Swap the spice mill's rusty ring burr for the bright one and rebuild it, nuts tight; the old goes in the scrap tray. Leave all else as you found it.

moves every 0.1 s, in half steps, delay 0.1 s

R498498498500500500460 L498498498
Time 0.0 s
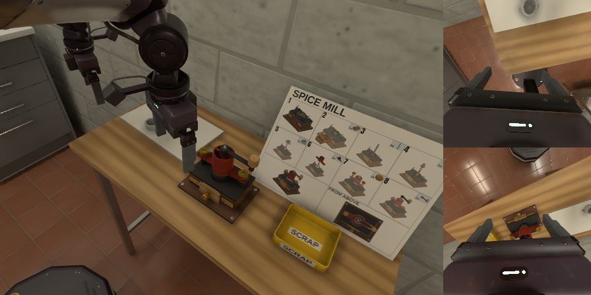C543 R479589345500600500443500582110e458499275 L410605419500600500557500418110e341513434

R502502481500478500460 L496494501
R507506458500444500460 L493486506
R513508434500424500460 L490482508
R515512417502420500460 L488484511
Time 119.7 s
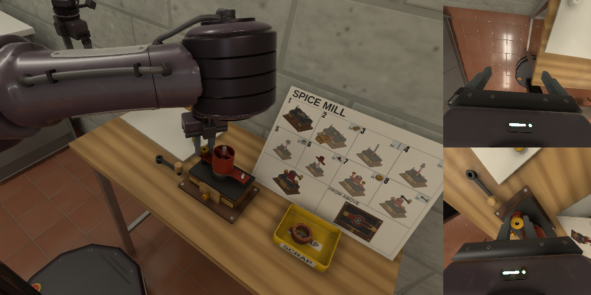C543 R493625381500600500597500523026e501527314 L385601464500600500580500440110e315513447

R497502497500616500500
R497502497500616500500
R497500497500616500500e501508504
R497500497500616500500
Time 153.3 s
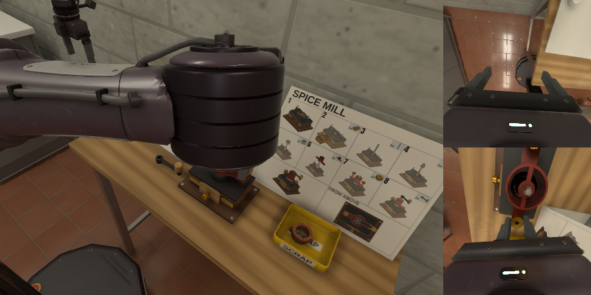C543 R520623361500600500536500593026e499526296 L385601464500600500580500440110e315513447

hold
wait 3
R496496501
hold
hold
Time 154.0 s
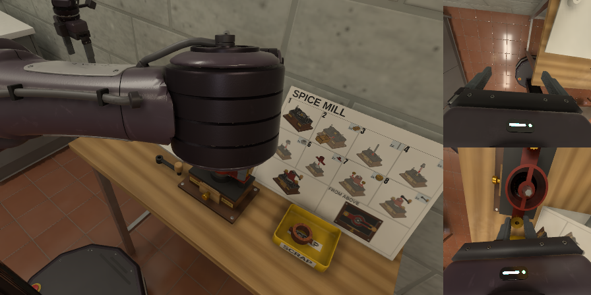C543 R520623362500600500536500593026e499526296 L385601464500600500580500440110e315513447

hold
R498504498
R498510498502508500500
R498508498502548500500
R498502498500592500500
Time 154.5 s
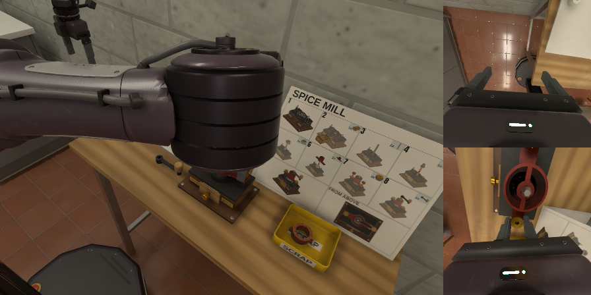C543 R520625362500600500543500590026e499527296 L385601464500600500580500440110e315513447

R498500498500612500500
R498500498500616500500e501504504
R498500498500616500500
R498500498500616500500
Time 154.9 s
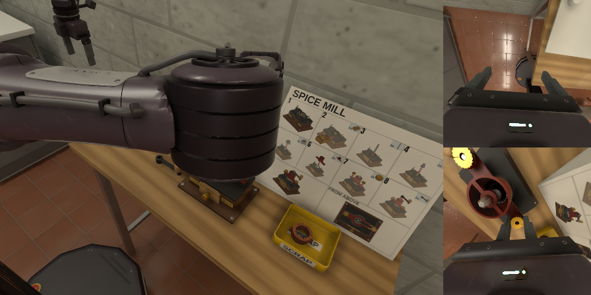C543 R520625362500600500599500517026e499529295 L384601464500600500580500440110e315514447

R498500498500616500500
R498500498500616500500
R498500498500616500500e502500508
R498500498500614500500
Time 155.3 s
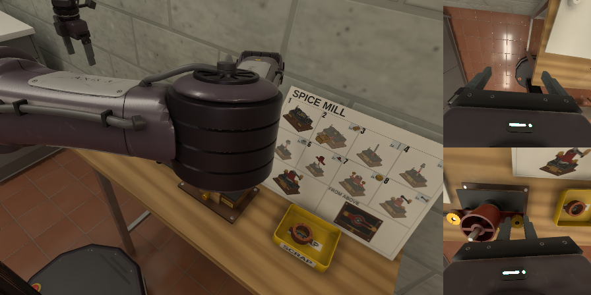C543 R520625362500600500582500442026e499531295 L385601464500600500580500440110e315513447

R498500498500614500500
R498500498500616500500
R498500498500616500500
R498500498500616500500e502500508
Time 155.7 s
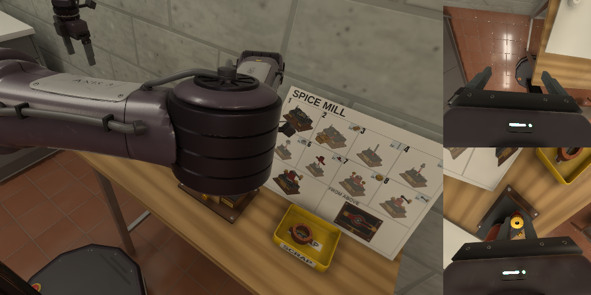C543 R520625362500600500496500400026e499533294 L385601464500600500580500440110e315514447

R498500498502616500500
R498500498502616500500
R498500498500616500500
R498500498500614502500
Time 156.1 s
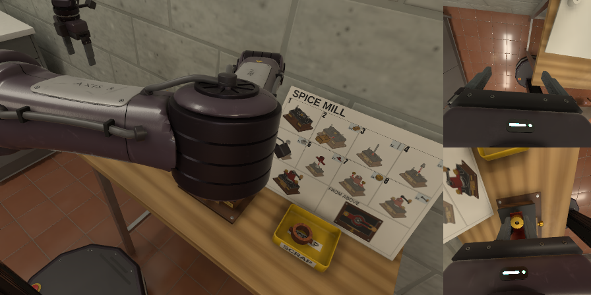C543 R520625362500600500426500432026e499533294 L385601464500600500580500440110e315514447

R498500498502614500500e501500504
R498500498500616500500
R498500498500616500500
R498500498500616500500
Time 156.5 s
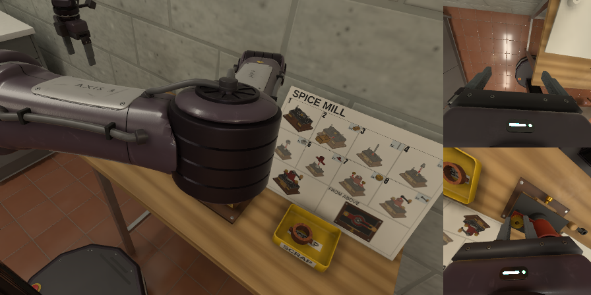C543 R520625362500600500401500514026e499534294 L385601464500600500580500440110e315513447

R498500498500616502500
R498500498500616500500e501498506
R498500498500616500500
R498500498500608500510
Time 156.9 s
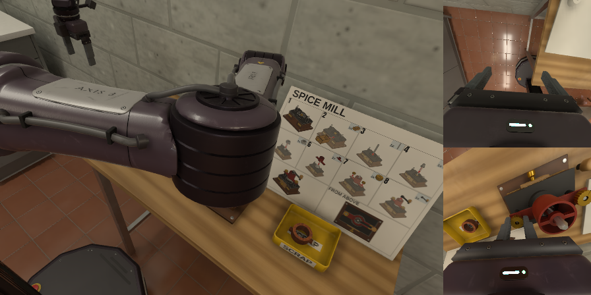C543 R520625362500600500459500591026e499536294 L385601464500600500580500440110e315514447

R498500498500566500509
hold
hold
R498498498502500500500
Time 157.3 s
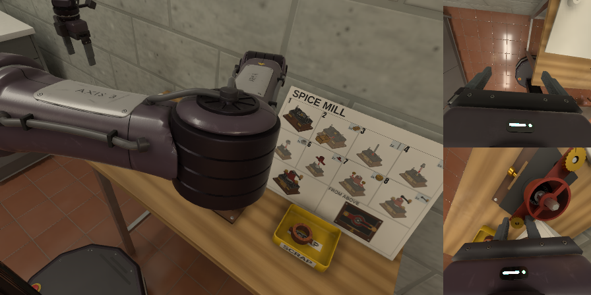C543 R520625362500600500487500599035e499536294 L385601464500600500580500440110e315514447

hold
R498498498500500500500
hold
hold
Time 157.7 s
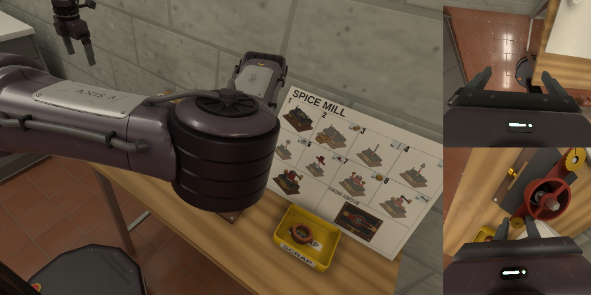C543 R520625362500600500488500599035e499536293 L385601464500600500580500440110e315513447

R498498500500450500500
R498496498500400500500
R498496498500386500500e502492508
R498498498500384500500
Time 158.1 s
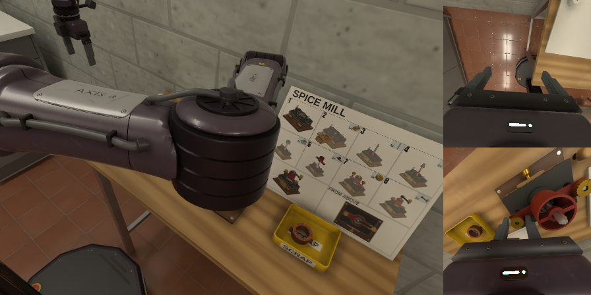C543 R520625362500600500434500575035e499536294 L385601464500600500580500440110e315513447

R496498501500384498500
R498498498500384498500
R498498498500384500500e501488506
R498498498500384500500
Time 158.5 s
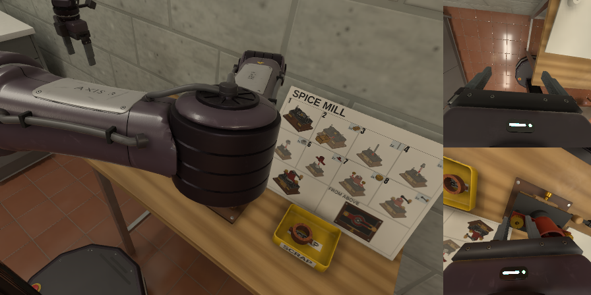C543 R520625362500600500400500495035e499534294 L385601464500600500580500440110e315513447

R498498498500384500500
R498500498500384500500
R498498498500384500500
R498498498500384500500e502490508
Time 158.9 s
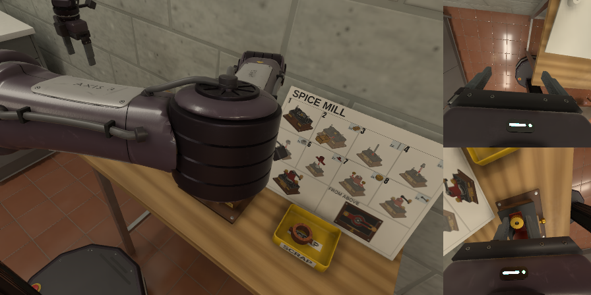C543 R520625362500600500442500419035e499534294 L385601464500600500580500440110e315513447

R498498498500384500500
R498498500502384498500
R498498498502384500500
R498498498500384500500e502490508
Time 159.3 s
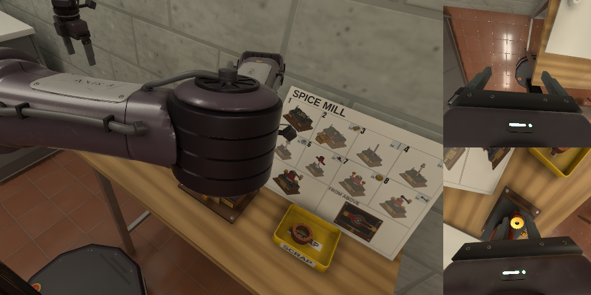C543 R520625362500600500516500401035e499533294 L385601464500600500580500440110e315513447

R498498498500384498500
R498498500500384500500
R498498498500384500500e501490512
R498498498500384500500
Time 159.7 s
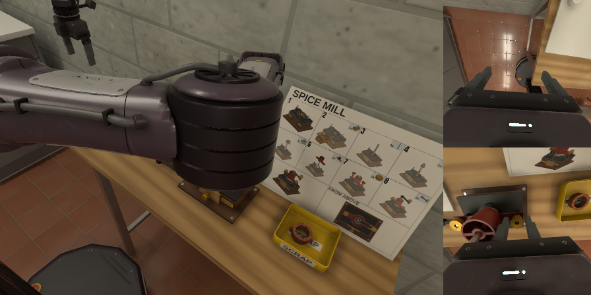C543 R520625362500600500592500461035e499530295 L385601464500600500580500440110e315514447

R498496498500384500500
R498498498500392500483
R498500498502434500500
R498498498502478500500
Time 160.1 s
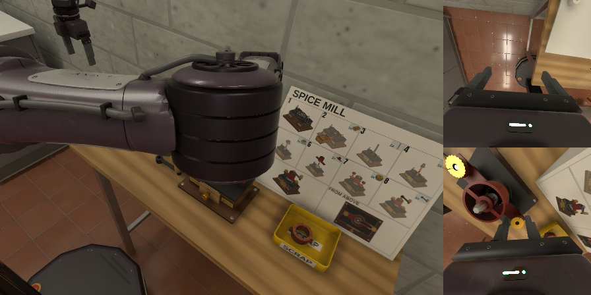C543 R520625362500600500595500530035e499530295 L385601464500600500580500440110e315514447

R498498498500496500500
hold
R498498498
R498498498500510500500
